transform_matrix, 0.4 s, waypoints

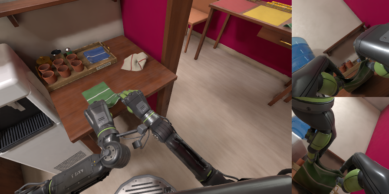R 459 45 87, 75 56 -34, 25 24 94, 0, tips 15 40 123, 17 54 124, 7 45 63, -10 43 56, -22 42 51. L 418 121 88, 70 27 -66, -61 -25 -75, 0, tips 13 -39 123, 17 -52 124, 7 -45 63, -10 -43 56, -22 -42 51. Base. Head -8 52. Camera 95 -11 536, 61 -9 -79, -14 -99 0
right matrix: -0.611 0.248 0.751 0.459 0.790 0.237 0.565 0.045 -0.038 0.939 -0.341 0.087; gripper: 0.000; thumb: 0.015 0.040 0.123; index: 0.017 0.054 0.124; middle: 0.007 0.045 0.063; ring: -0.010 0.043 0.056; little: -0.022 0.042 0.051
left matrix: 0.368 -0.612 0.701 0.418 -0.930 -0.253 0.267 0.121 0.013 -0.750 -0.661 0.088; gripper: 0.000; thumb: 0.013 -0.039 0.123; index: 0.017 -0.052 0.124; middle: 0.007 -0.045 0.063; ring: -0.010 -0.043 0.056; little: -0.022 -0.042 0.051
base: 0.000 0.000 0.000
head: -0.140 0.908

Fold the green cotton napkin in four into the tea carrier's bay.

right matrix: -0.596 0.381 0.707 0.484 0.803 0.296 0.517 0.060 -0.012 0.876 -0.482 0.142; thumb: 0.016 0.051 0.119; index: 0.019 0.043 0.120; middle: 0.007 0.044 0.064; little: -0.021 0.041 0.051
left matrix: 0.346 -0.713 0.610 0.444 -0.938 -0.286 0.198 0.136 0.033 -0.641 -0.767 0.143; thumb: 0.016 -0.051 0.119; index: 0.019 -0.042 0.120; little: -0.021 -0.041 0.052
head: -0.142 0.907
